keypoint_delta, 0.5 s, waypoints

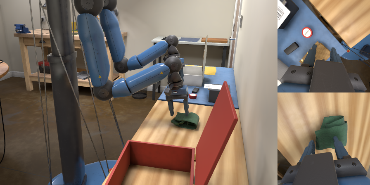R 188 490 1079, 17 98 -5, 93 -18 -33, 58. L 224 442 1416, 17 96 -21, -94 9 -32, 43. Base. Camera 544, 0 34 94, 100 0 0

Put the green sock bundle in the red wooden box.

R501536501512498495494500501 B500500500
